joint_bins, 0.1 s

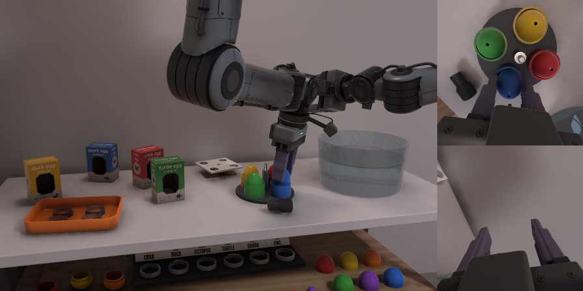R joints 3 29 -62 104 42 -17 -55, 475 -60 232, 93 28 -22, 28 -20 94, 64. L joints 2 11 -48 93 1 -87 94, 343 54 65, 11 12 -99, 73 -68 0, 39. Torso joints 698. Base. Camera -522 402 371, 95 -21 -25, -21 -98 0

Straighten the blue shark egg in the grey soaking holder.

128 128 128 128 128 128 128 174 122 120 143 129 122 126 118 100 128 128 128 128
